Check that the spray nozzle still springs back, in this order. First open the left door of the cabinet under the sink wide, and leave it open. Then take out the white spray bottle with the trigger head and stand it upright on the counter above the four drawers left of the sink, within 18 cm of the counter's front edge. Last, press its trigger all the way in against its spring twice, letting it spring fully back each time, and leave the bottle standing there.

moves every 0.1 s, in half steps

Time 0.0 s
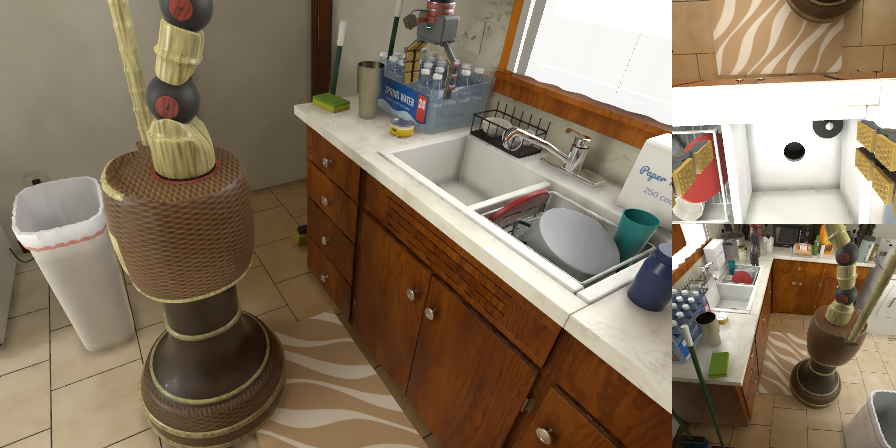C535 R563582517501600501452500588132e459497512

R496496502500500500460
R492502497501502497460
R483512490502508495460
R471528480505514491500
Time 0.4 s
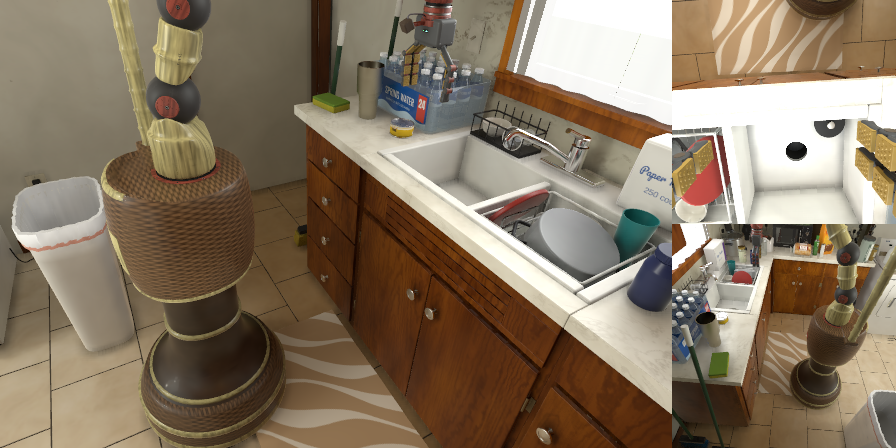C535 R562585516503600502455500589132e457496511

R461542471505520487500
R454562466507524482500
R451574465508528479460
R453582464507530477460
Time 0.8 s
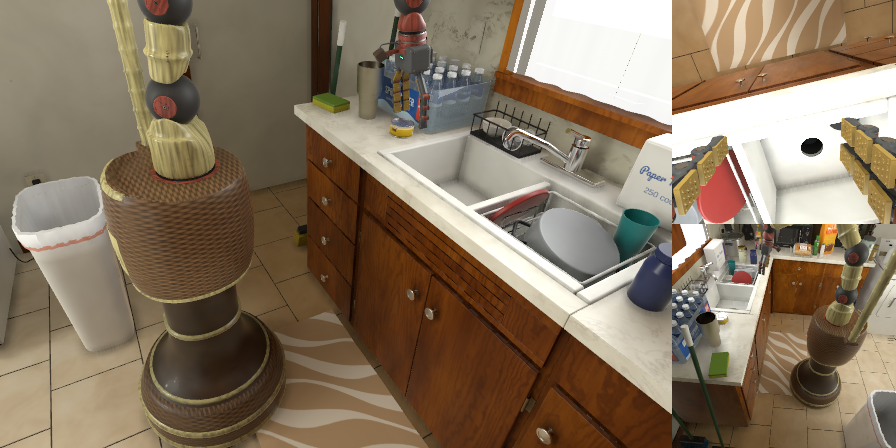C535 R553598509516599505472500596105e446492508

R459588466505532476460
R463594471503530477460
R467598475502530475500
R472600477502530475500
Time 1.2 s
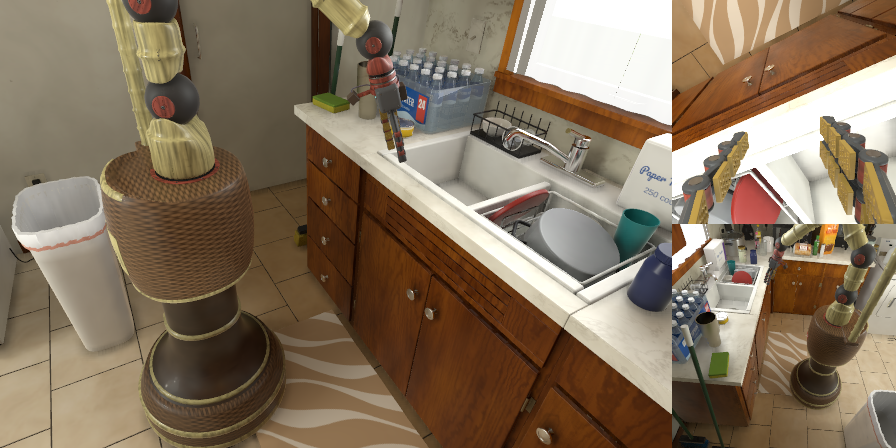C535 R547619503534594502495500600068e438493507

R477604478499528474500
R482606480499520474500
R486608484499512474500
R492608486498506475500
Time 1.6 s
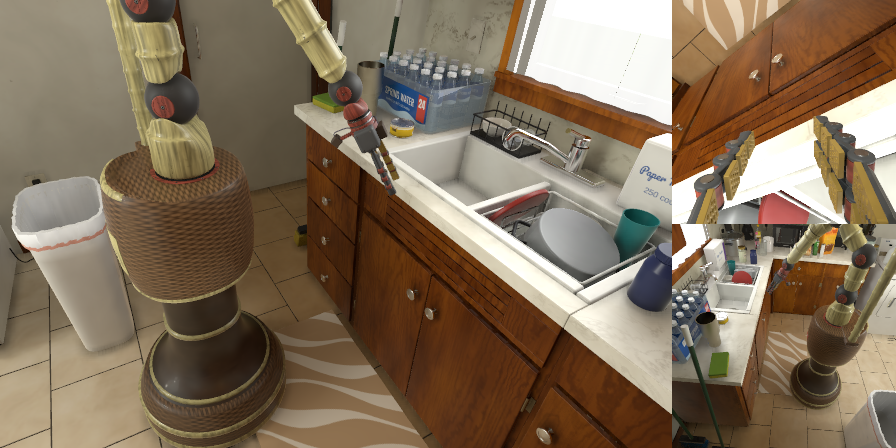C535 R544641498550586496508500600060e443499506

R496610486498502475500
R498604486498500475500
R500592489498500477500
R501570493498502481500
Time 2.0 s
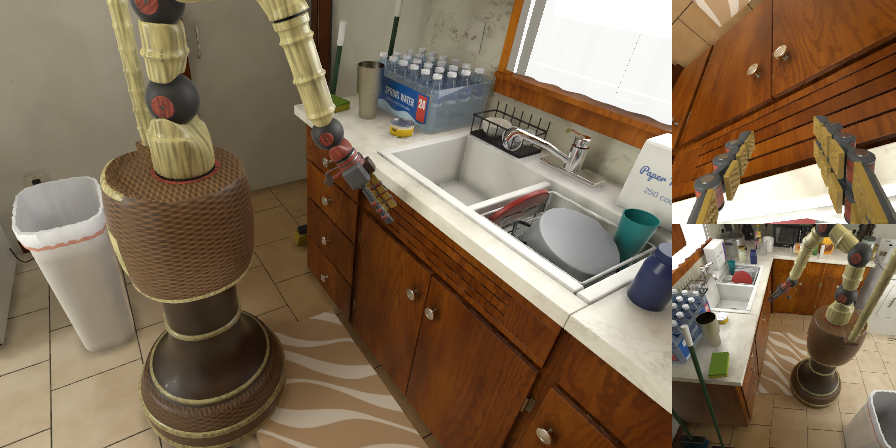C535 R544662496563577494509500600060e456512504

R503548497499500487500
R502526499499500492500
hold
hold
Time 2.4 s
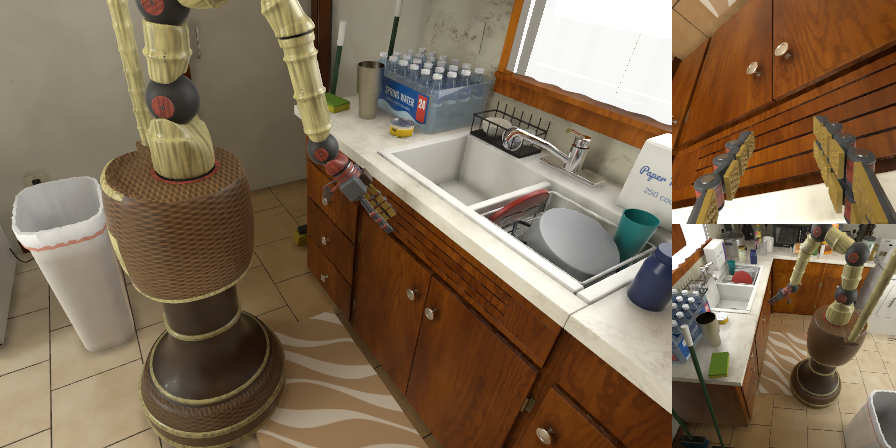C535 R544668495567574493510500600060e462519503

R499496503
hold
R498500501
R497508499e509510500
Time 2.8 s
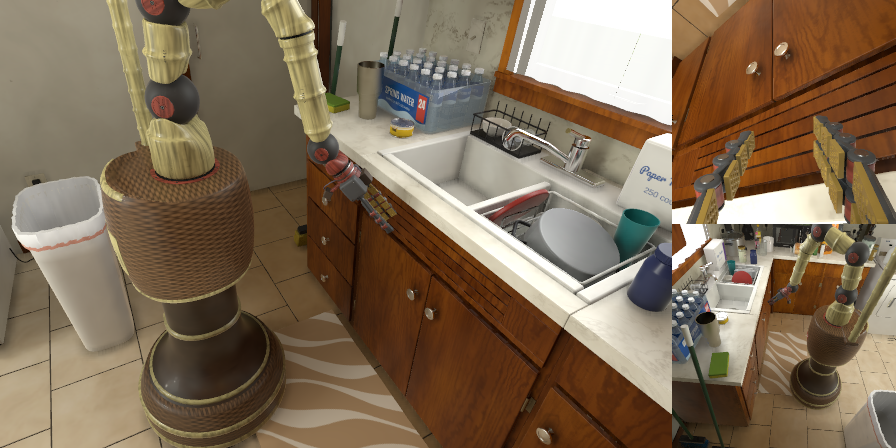C535 R544668495567574493510500600060e462519503

R497518499e509522500
R496530502e509532500
R496534502e509538500
R496532502e509536500
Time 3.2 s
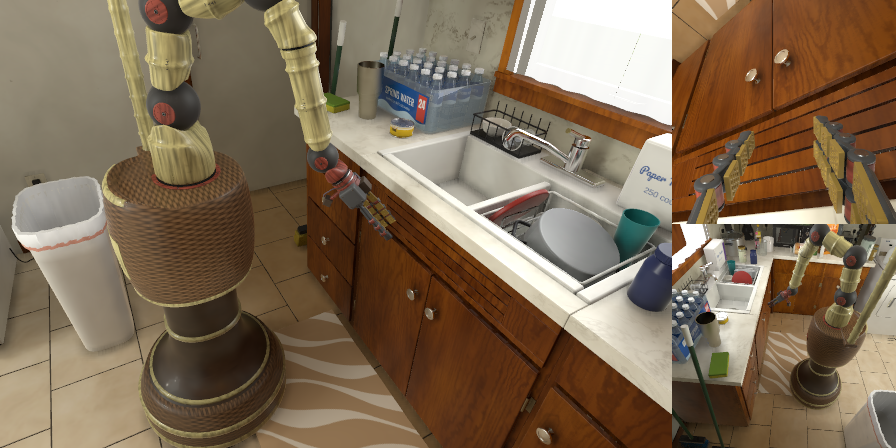C535 R544675495567574494510500600060e463525503

R498526501e504530500
R498524501e503530501
R497522499e500530500
R497526499e503532501
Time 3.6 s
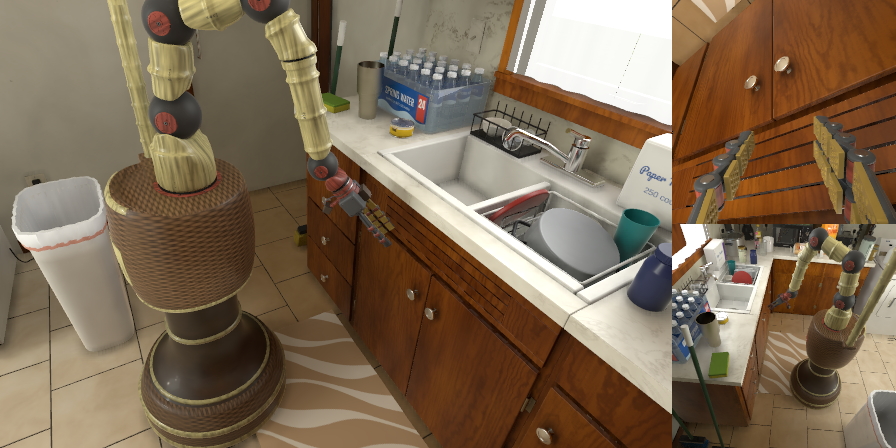C535 R544681495567574493510500600060e464531503

R498526501e503532501
R498526501e503532501
R498524501e503530501
R496522502e503528501
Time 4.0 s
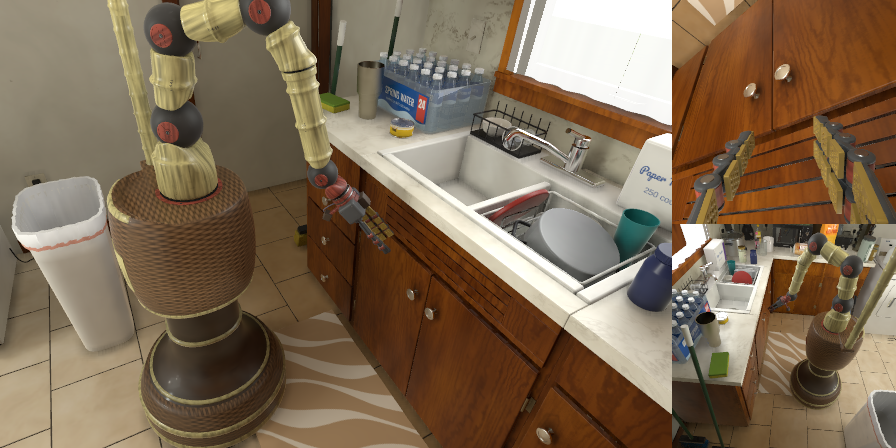C535 R544687495567574494510500600060e464537503

R498520501e503526501
R498518501e503524501
R497520499e503524501
R497520499e503526501
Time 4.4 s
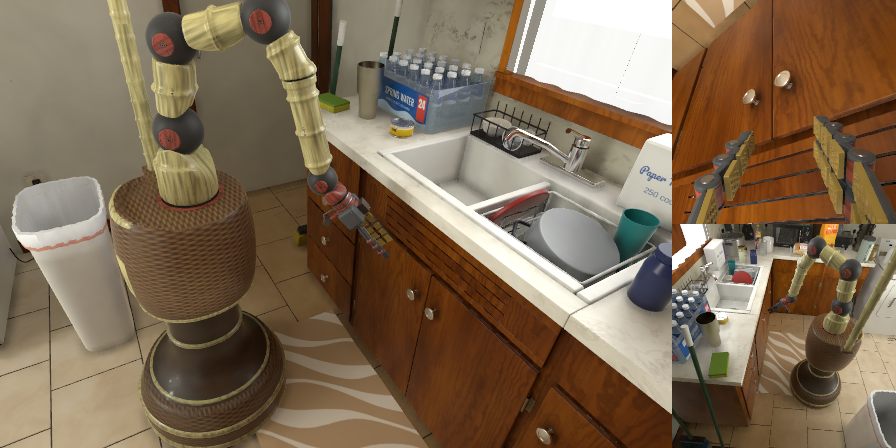C535 R544692495567574493510500600060e464542503

R498520501e503526501
R498518501e503524501
R498520501e503524501
R498520501e503526501
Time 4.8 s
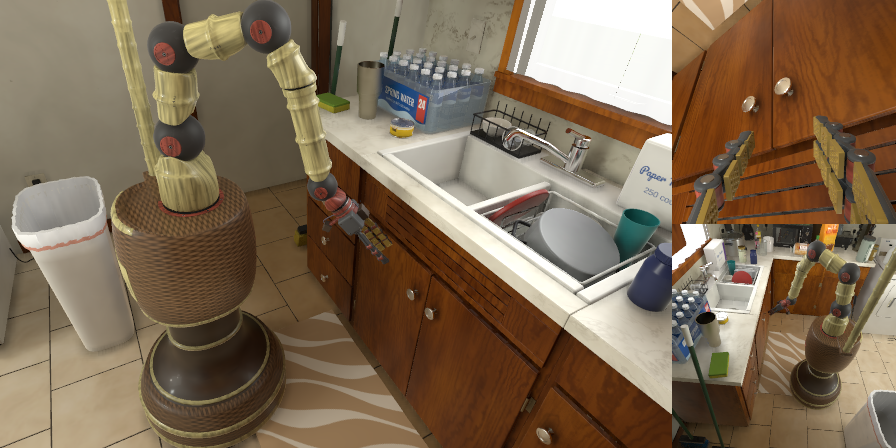C535 R544697495567574494510500600060e464546503

R498520501e503526501
R498518501e503524501
R497520499e504524500
R498516501e503522501
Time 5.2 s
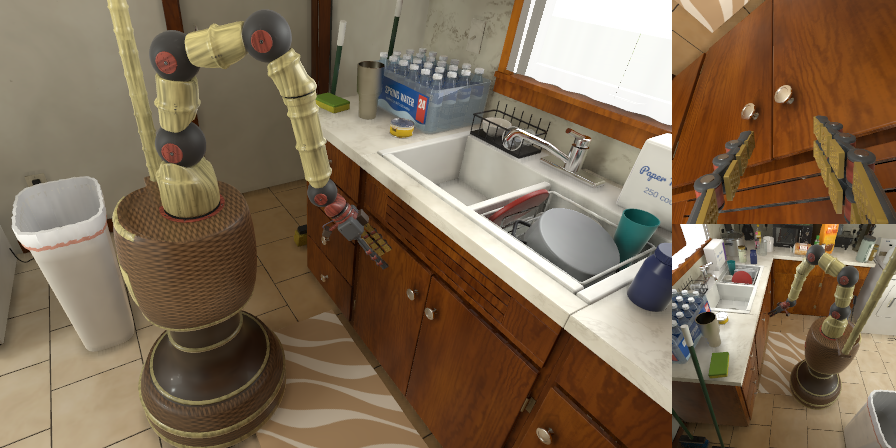C535 R544701495567574493510500600060e464551503

R498516501e503522501
R498516501e503522501
R496516500e502522499
R498514501e503520501
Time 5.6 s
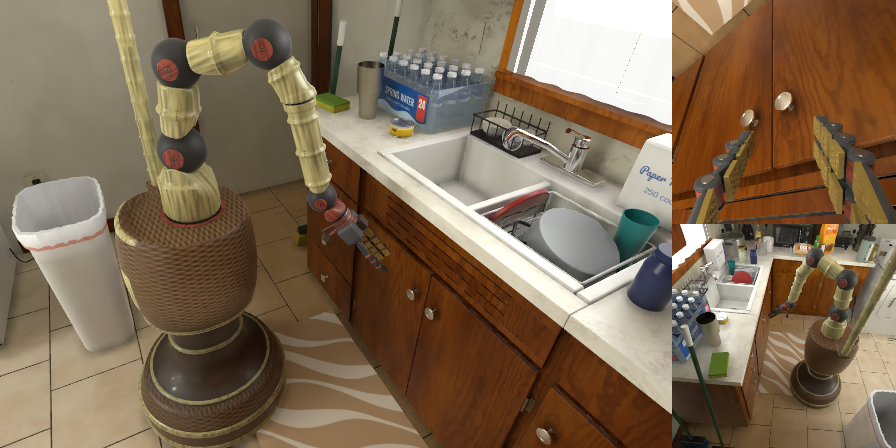C535 R544705495567574494510500600060e464555503

R498512501e503518501
R498514501e504520500
R498514501e503518501
R498514501e503520501
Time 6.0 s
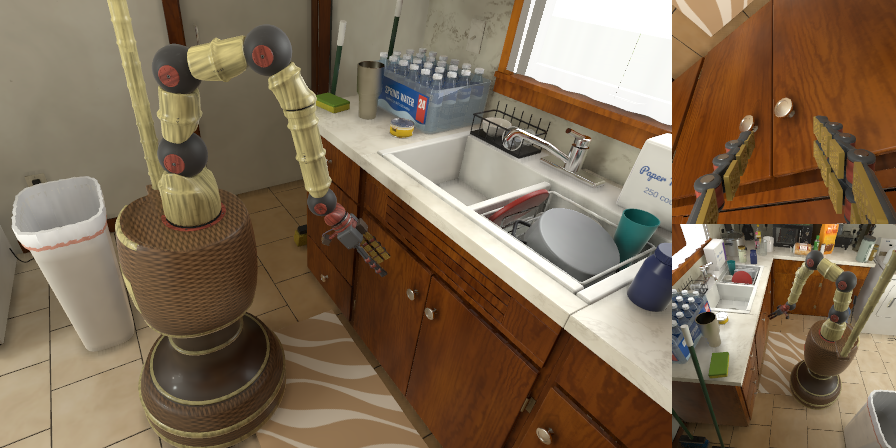C535 R544709495567574494510500600060e464559503

R498512501e500518500
R497512499e500518500
R497514499e502520499
R498514501e503520501
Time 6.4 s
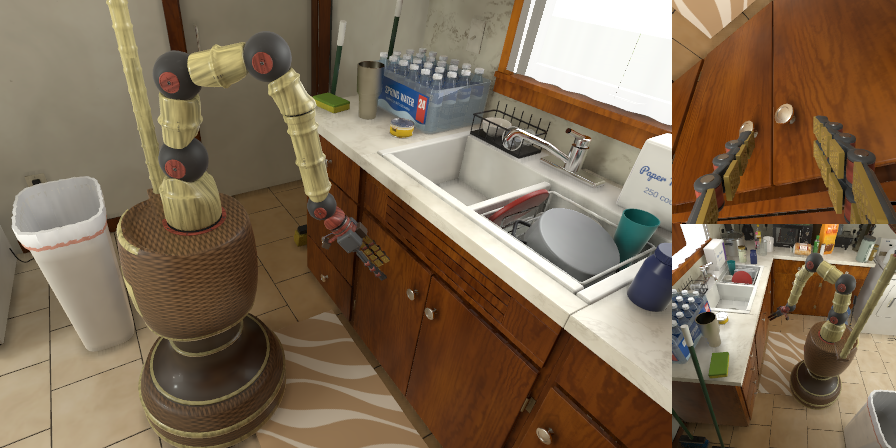C535 R544712495567574494510500600060e463562503

R498516501e504522500
R498514501e504520500
R498514501e504518500
R498510501e503516501
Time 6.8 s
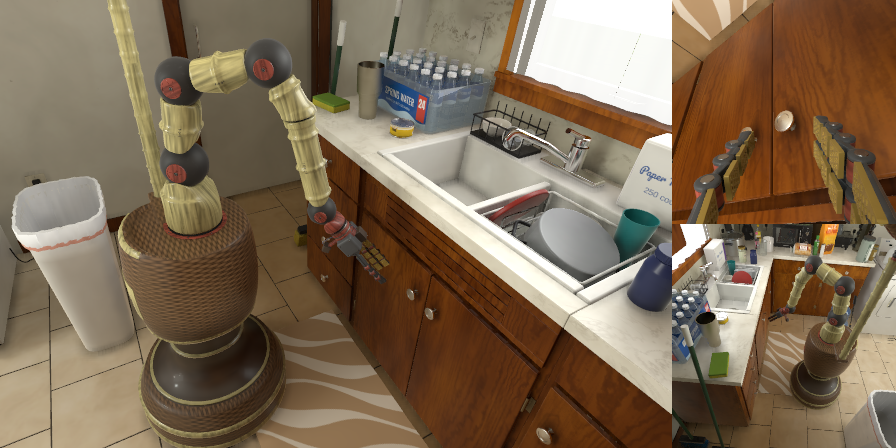C535 R544716495567574494510500600060e464566503

R498510501e503516501
R498508501e502516499
R498508501e502514499
R498510501e503514501
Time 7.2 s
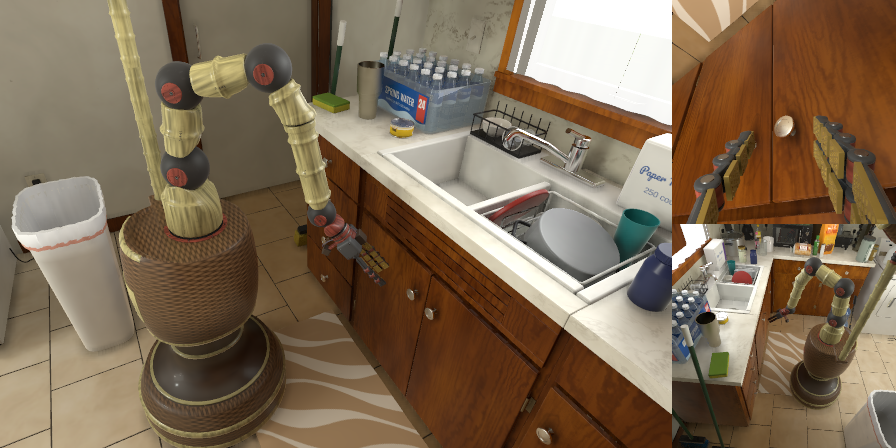C535 R544718495567574494510500600060e464569503

R497510499e502516499
R498512501e502516499
R498510501e502516499
R498506501e500512500
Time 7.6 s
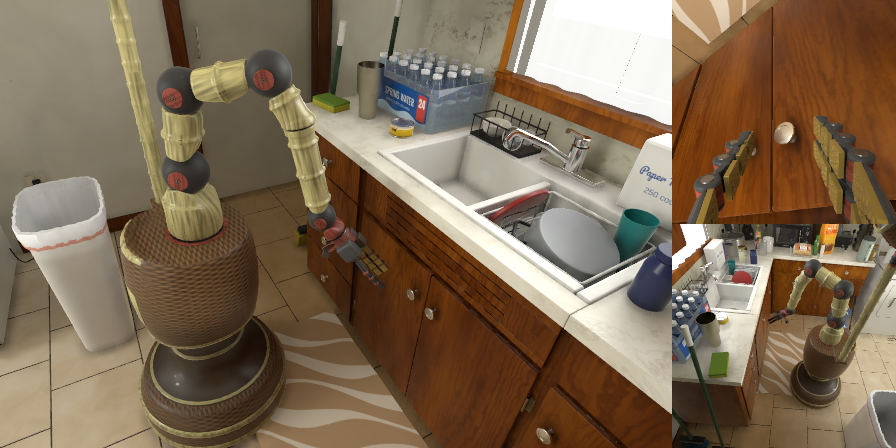C535 R544721496567574494510500600060e464572503

Re496508502
Re496504500
Re498504501
hold
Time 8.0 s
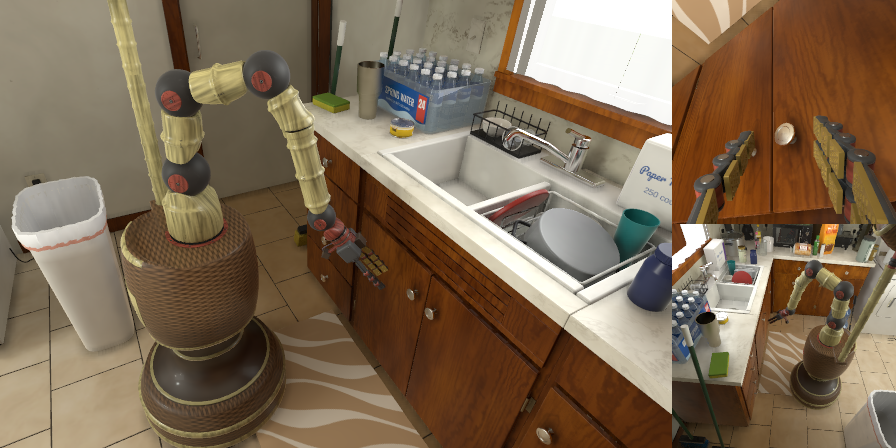C535 R544722495567574494510500600060e462572503

R500496500
R504498498500496500500
R507500497500490500500
R516504493500484500500
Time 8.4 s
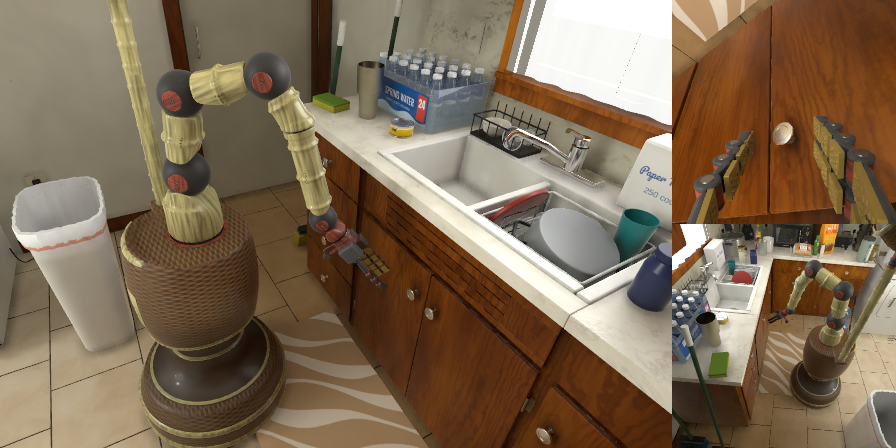C535 R546722495567574497505500600060e463573502

R522506490500478500500
R528508490500472500500
R530508489500470500500
R529508487500470500500
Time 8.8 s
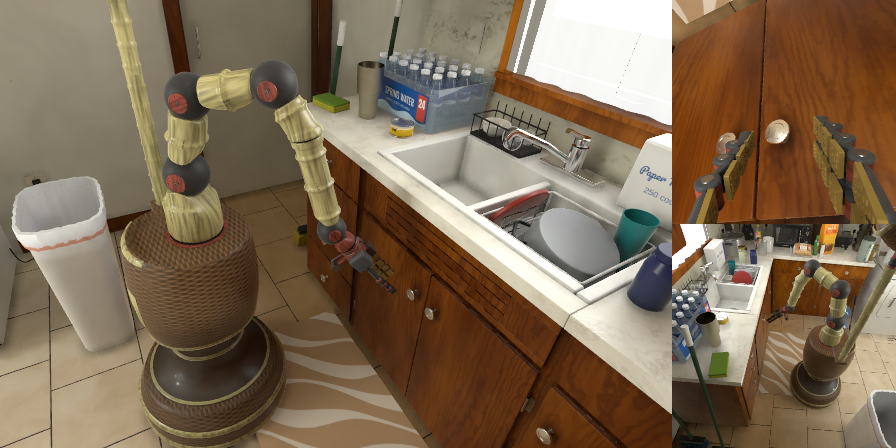C535 R552724493566574509486500599060e468576495

R529508487502470499500
R530508489502468499500
R530510489500468500500
R530510489500470500500
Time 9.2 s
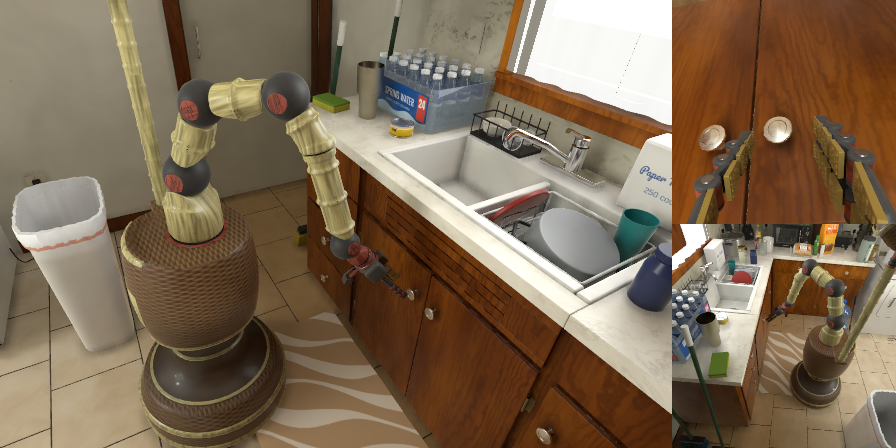C535 R559727490562575524464500593060e475579487

R532514492500472500500
R532522499499478498500
R532530508499488498500
R528530514
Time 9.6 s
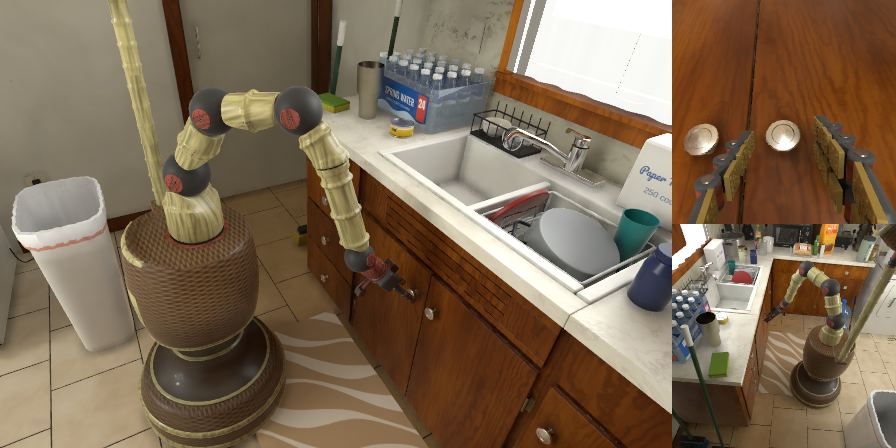C535 R566733490559574532452500588060e482586482

R524524514500498500500
R511514510
hold
hold
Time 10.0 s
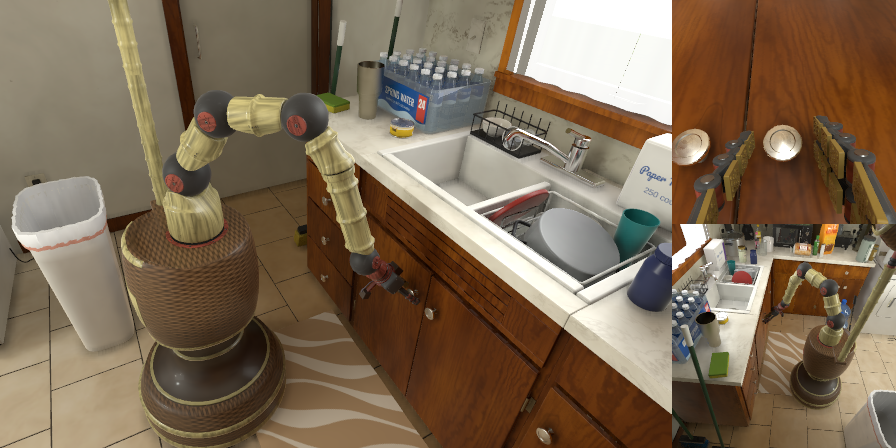C535 R568736492558575532452500587060e485590483

R497496499499500498460
hold
hold
hold
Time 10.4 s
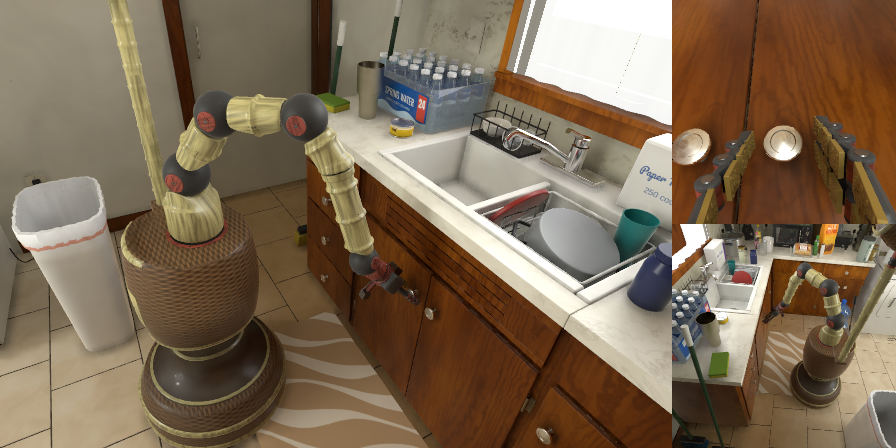C535 R568736491559574532451501587060e485590483

hold
hold
hold
hold
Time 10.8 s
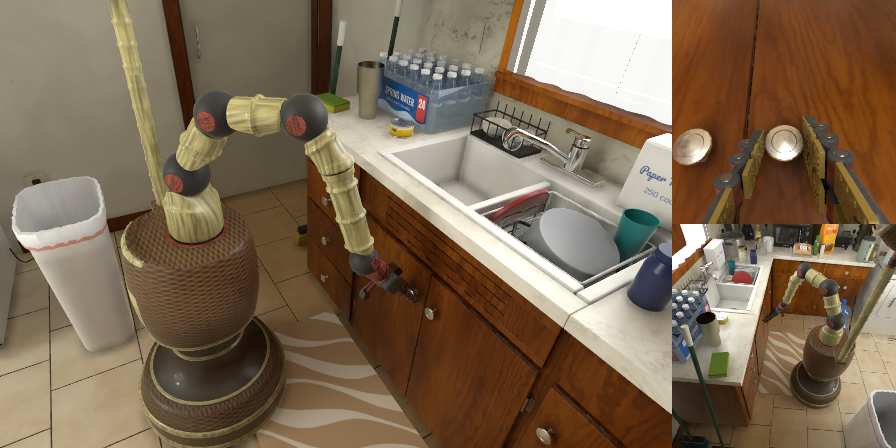C535 R568736491559574532452501588038e485590483

hold
hold
hold
hold
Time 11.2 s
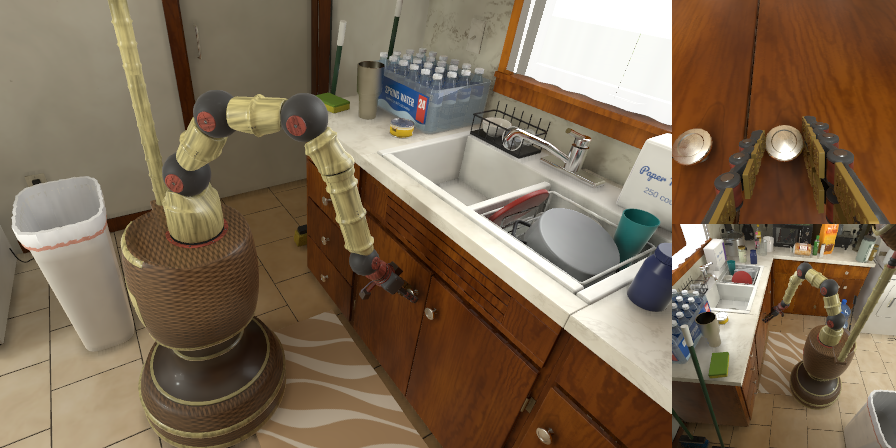C535 R568736491559574532452501588037e485590483

R490496498502504499500
R482496493502508499500
R468496488500510500500
R457496486501514502500
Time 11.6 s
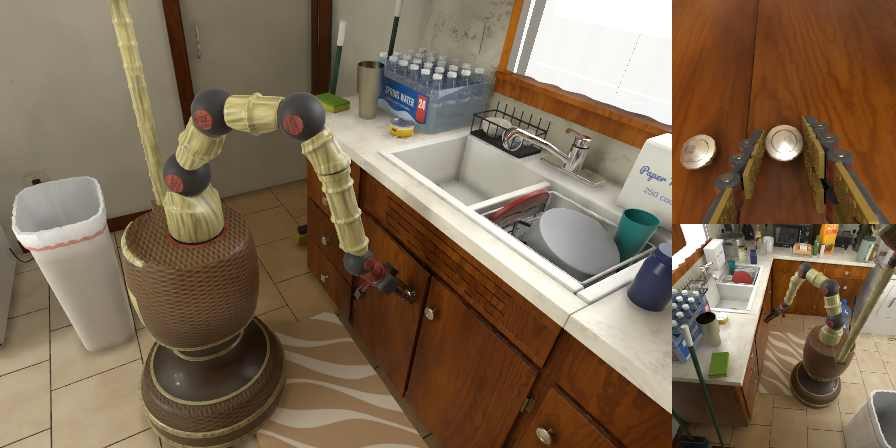C535 R565736490561574529457501590037e483589482

R444496483501518502500
R438496484501520502500
R427496484501522502500
R417496487501524502500
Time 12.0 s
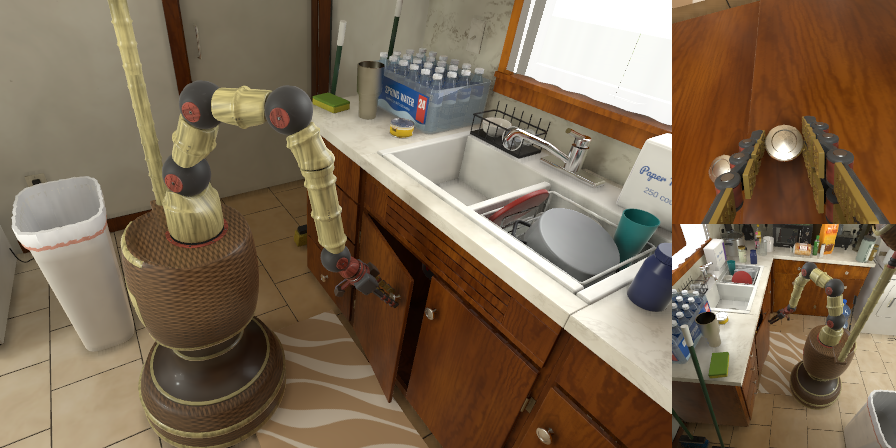C535 R551736486565574518473501596037e476586484

R406496490501526502500
R399494495501528502500
R393494502503528501500
R394494508503528501500
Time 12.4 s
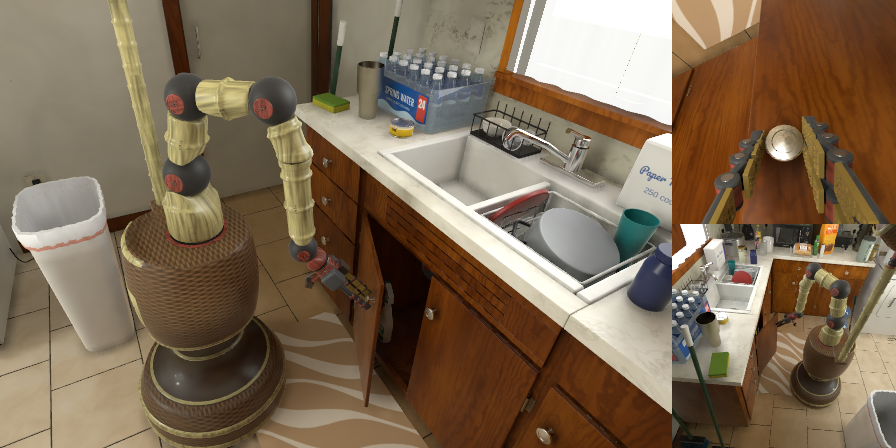C535 R529736485568573502496501600037e467583488

R396494513503526503500
R399494519503526503500
R404494525503524501500
R411494527502522499500
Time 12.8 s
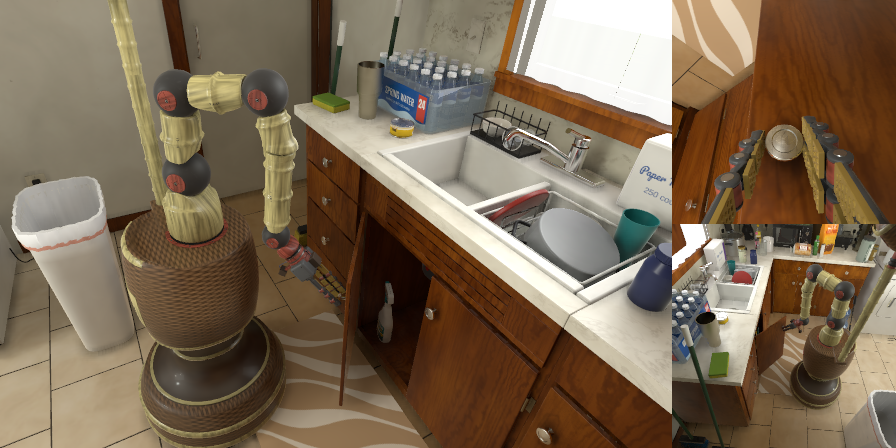C535 R509736489566574487518501598037e462581496

R428494526502518499500
R443494523504514498500
R456494520504510498500
R467494515503506501518
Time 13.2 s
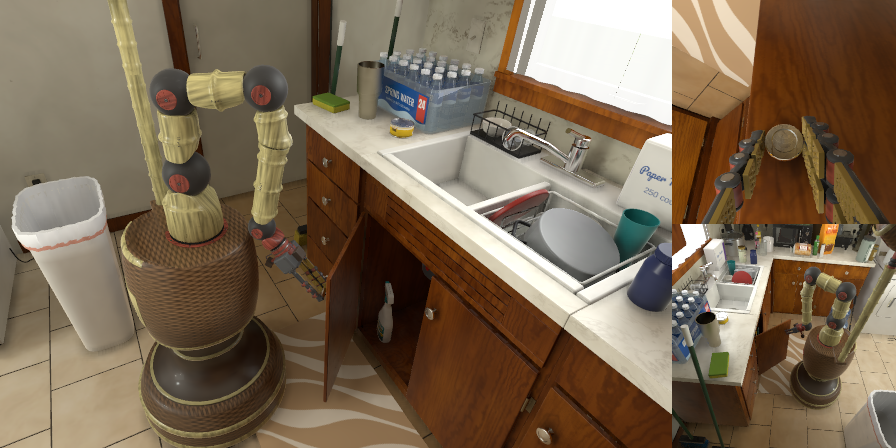C535 R497736493564574480529501596037e461581506

R482494508503502501500
R493494503502500499500
hold
hold
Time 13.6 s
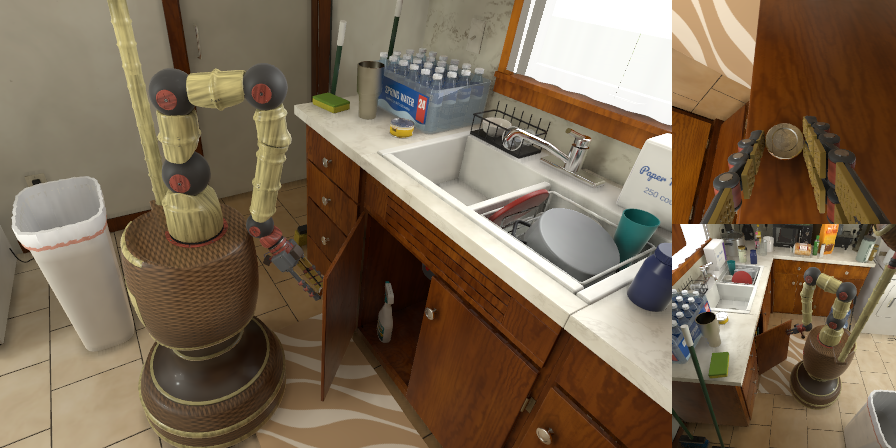C535 R496736494564574479530500595042e460581508

hold
R500498500
hold
hold
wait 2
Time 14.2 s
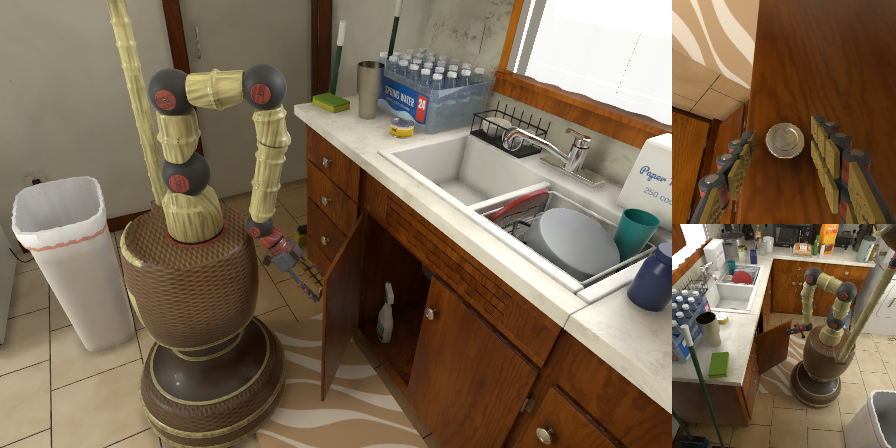C535 R496736494564574480529500596055e460581507

hold
R498496501
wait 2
R500496500
hold
R498494501
R494484501501498502500
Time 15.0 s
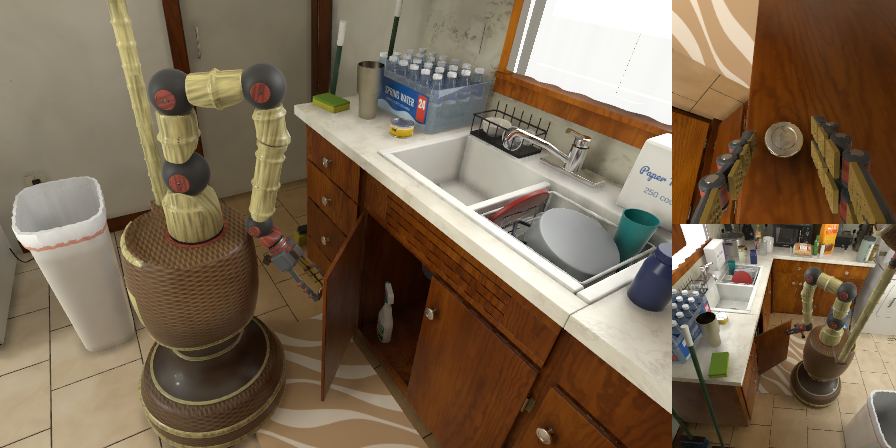C535 R496735494564574480529500596055e460581507

R489468505502496505500
R484444509503490507500
R482430514502484510500
R482428519501474508500
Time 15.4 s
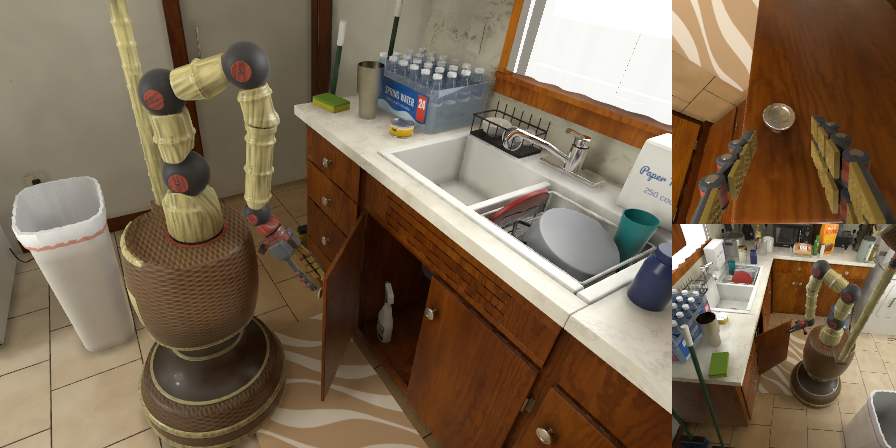C535 R493724496561578487521500598055e451568506

R486436524501466508500
R488444523502462505500
R492448521502460504500
R490450522501460502500
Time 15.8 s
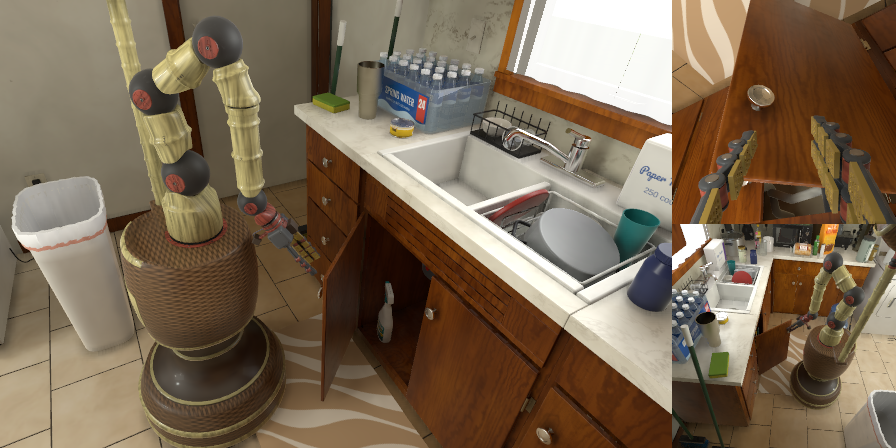C535 R490713501559580504494500600055e437555502

R493450523501460502500
R495452524501460502500e458464495
R501456522501460502500
R506460517499460503500e479476496
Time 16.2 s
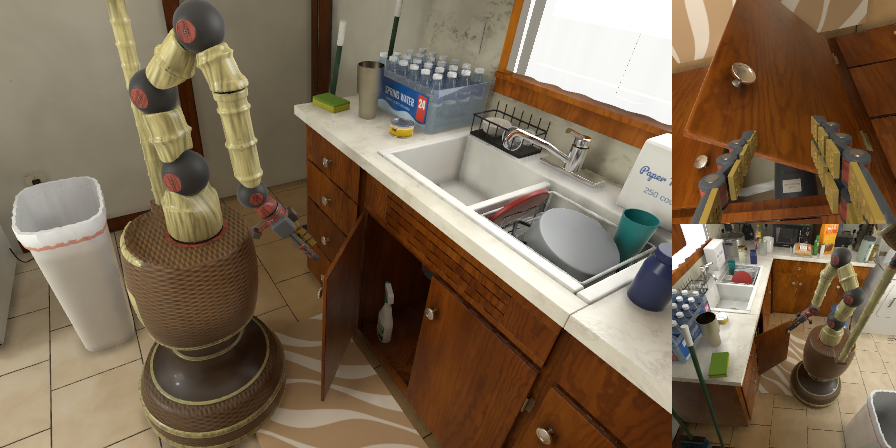C535 R490703506555581519467500594055e428547501

R514466516499462503500
R523470512500462500500e509488490
R529478511501460502500
R538484507501460502500e542500481
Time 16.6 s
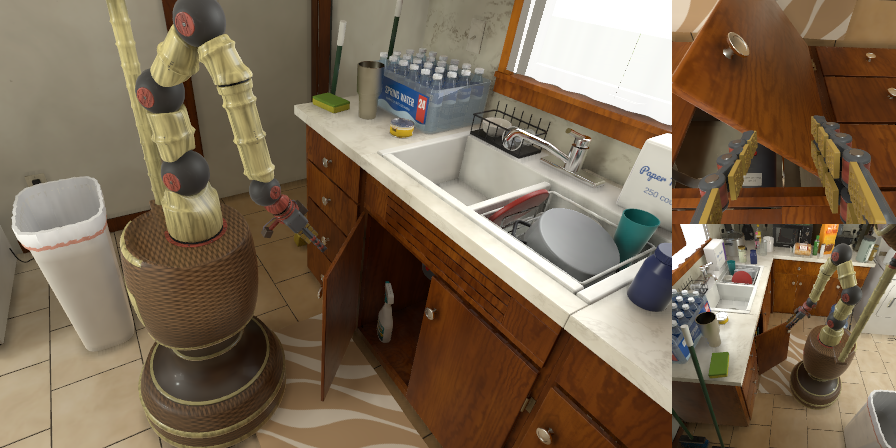C535 R495698508546582533442500581055e429543499

R544490506501460502500
R544492505498462501500
R544494505498462501490
R544496505498462501500
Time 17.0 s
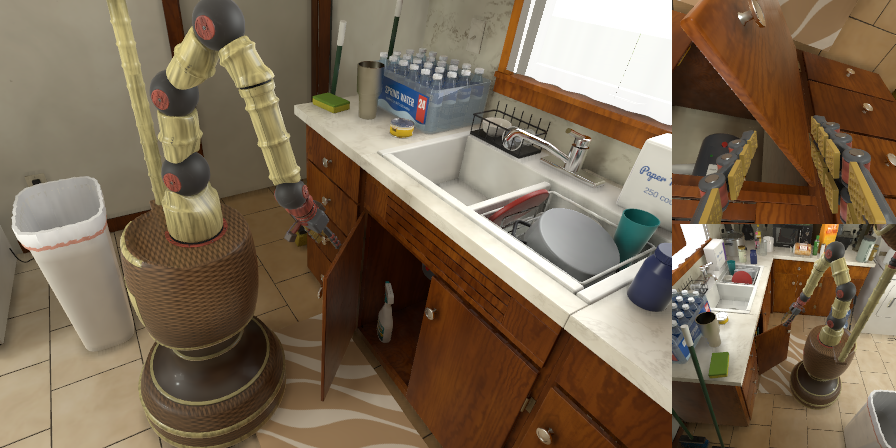C535 R504697509534584543422500562055e440544495

R542500505498460501500
R537506505498462501500
R534516507498464501500
R524538505498474501472
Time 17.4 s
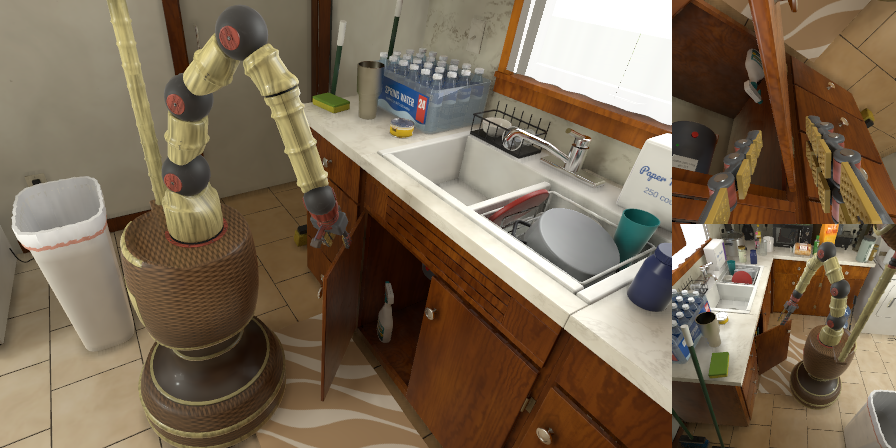C535 R513700511521585549408500539044e452548492

R512558503500484500500
R503558501499494498500
R498548501
R493530503499504498500
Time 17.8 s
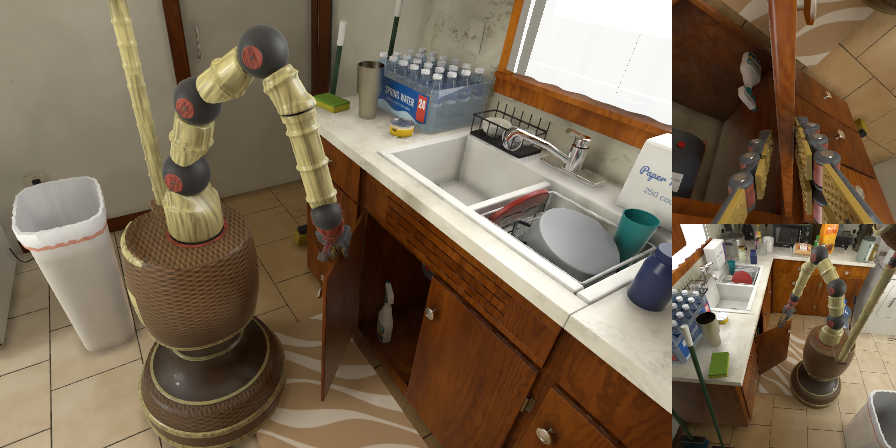C535 R514712511518585550406500535022e463556489

R485518507500506500500
R484508507499508498500
R480502509499508498500
R476498511500510500500
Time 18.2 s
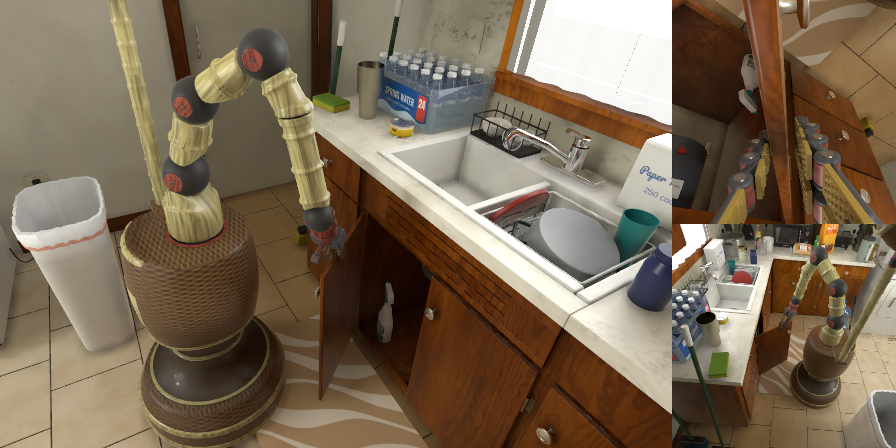C535 R511714512522585549408501540022e463557489

R473498512500512500500
R468498517500516500500
R461496520500520500500
R458496523500520500500
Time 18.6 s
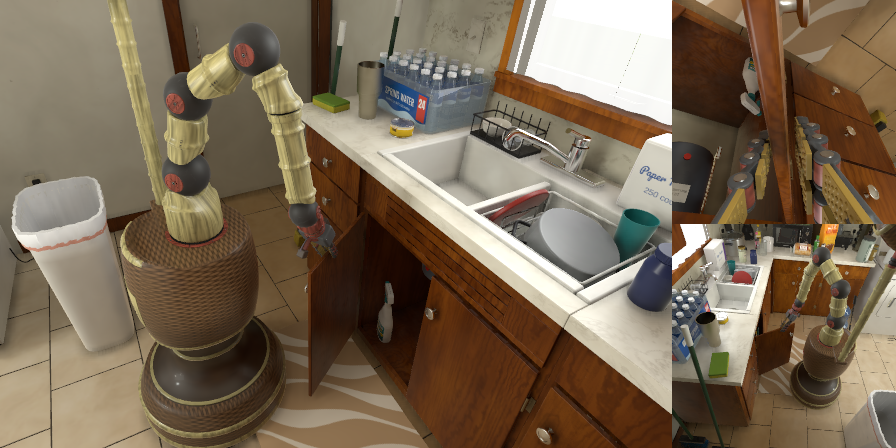C535 R504714516528585545414501551022e458556492

R458496523500520500500
R459498525501520502500
R461498526501520502500
R465498524500518500500
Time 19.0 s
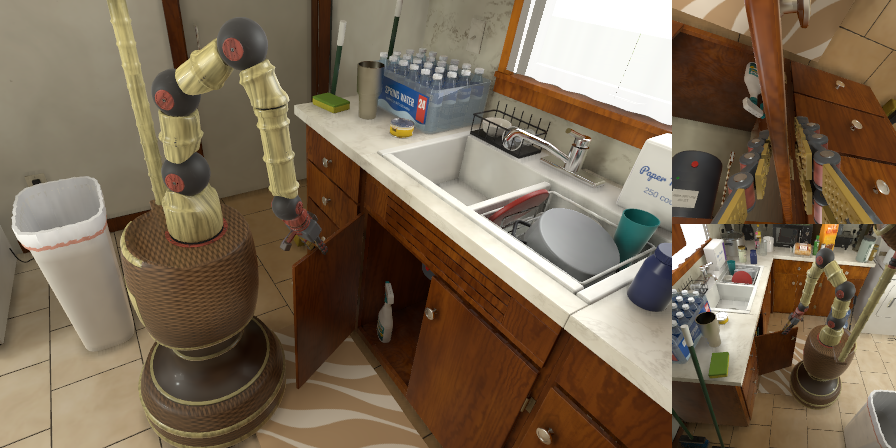C535 R496714521534585541422500563022e451554497

R469498523500516500500
R476496520500512500500
R484496514500510500500
R490498507
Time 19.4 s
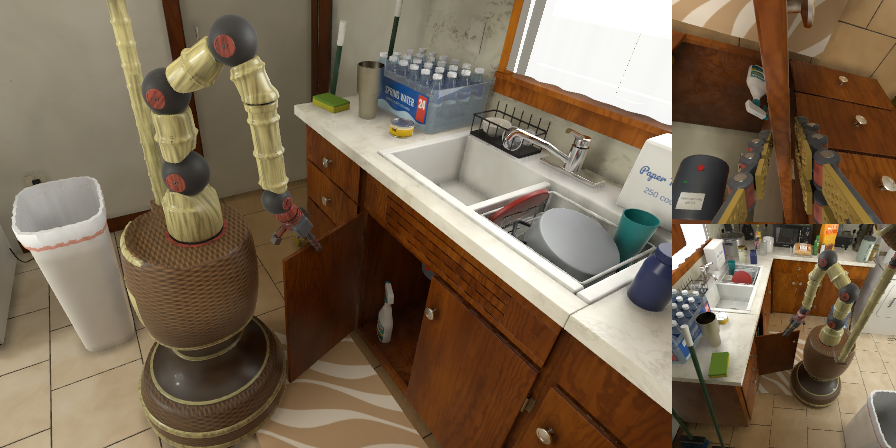C535 R492714524537585538428501570022e445554501

hold
hold
hold
hold
R495496504500502500500
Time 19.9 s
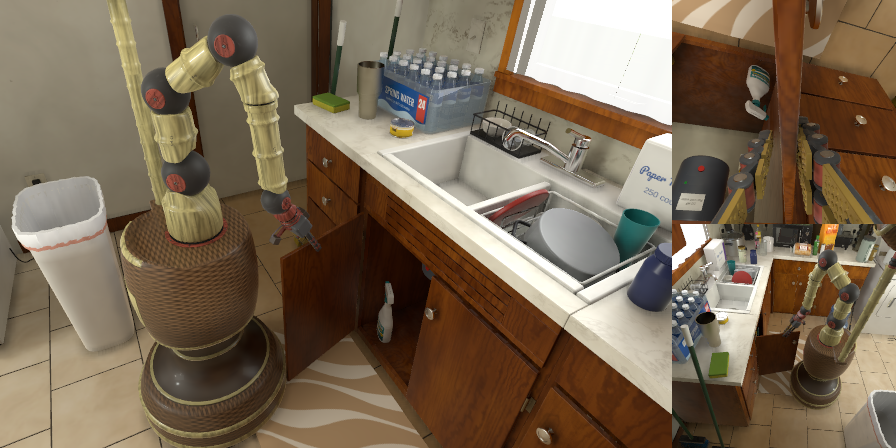C535 R492714524537585538428500570022e445554502

R492496506500504500500
R490498507500506500500
R491498509500506500500
R491498509500504500500
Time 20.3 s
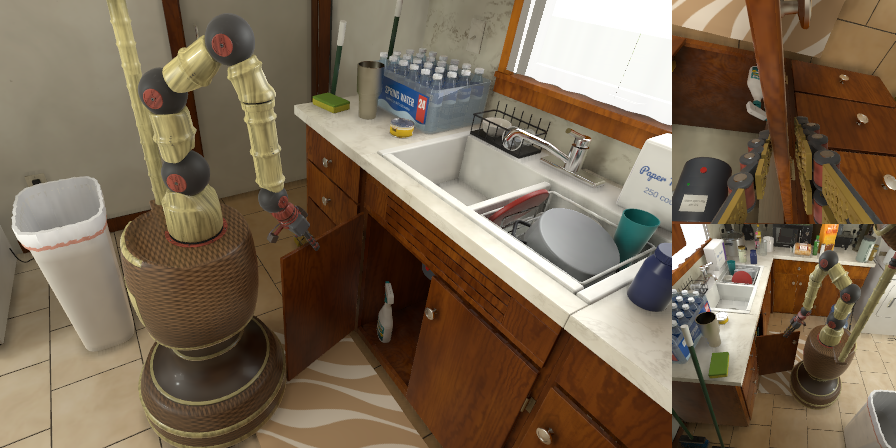C535 R490714526538585537431500572022e443554503

R491496509500504500500
R491496509500506500500
R490498507500506500500
R497498499500500500500
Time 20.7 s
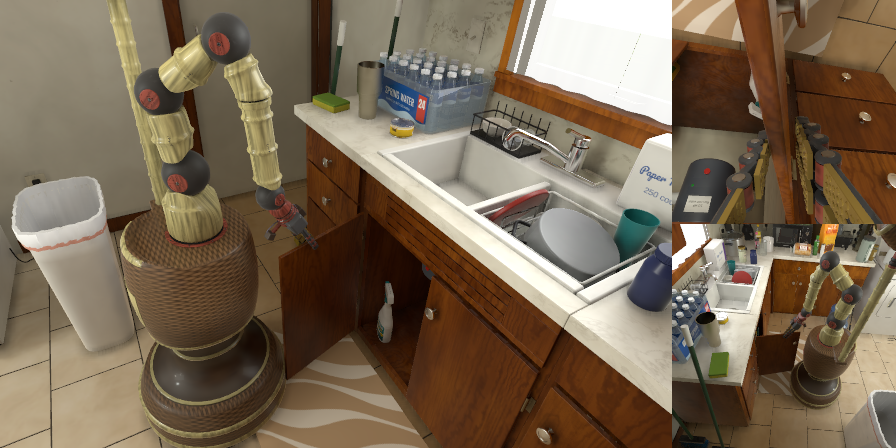C535 R489714527540585535434501575024e440554505

hold
hold
hold
hold
hold
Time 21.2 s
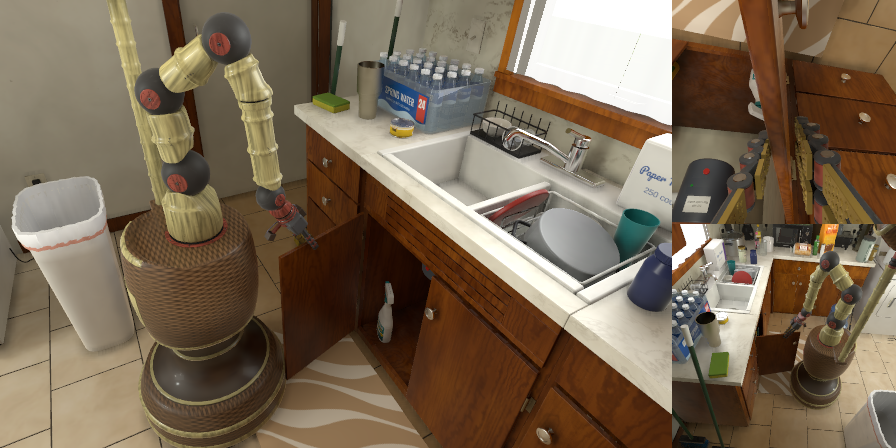C535 R489714527539585535433501574023e441554505

R503498497502502499500
R506498493
R507496490500502500500
R505496491500500500523
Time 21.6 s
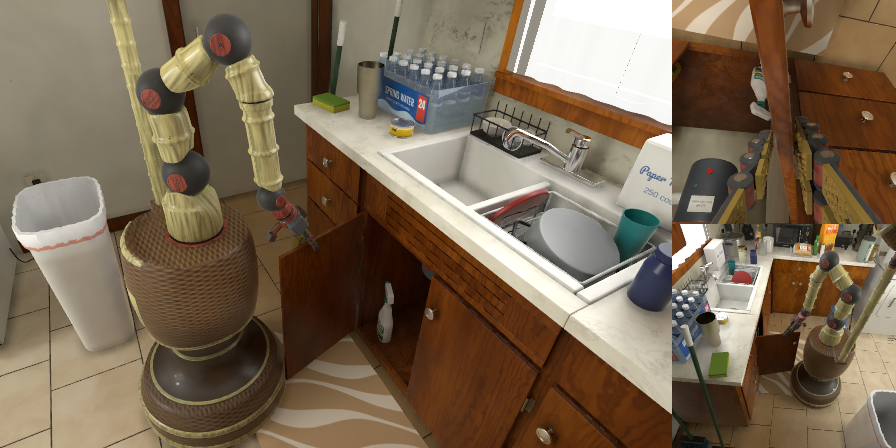C535 R490714526540585535434500575022e442554504

R502498495500500500500
hold
hold
R500496500
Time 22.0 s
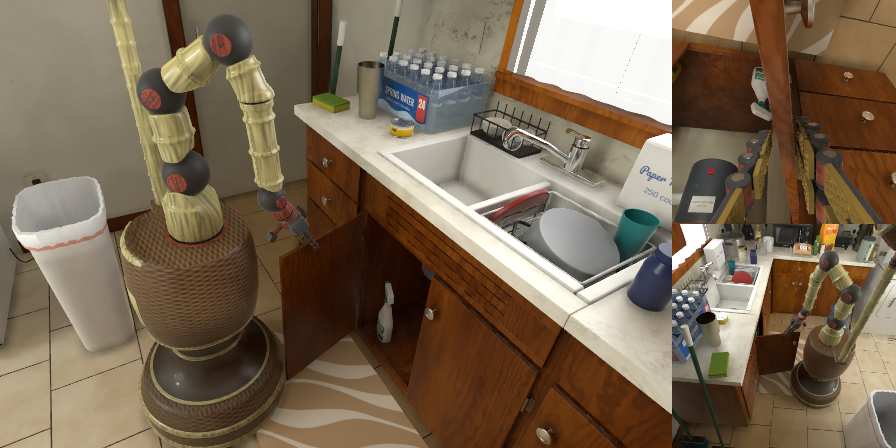C535 R491714525540585535434500575028e442554504

hold
hold
hold
R498494501
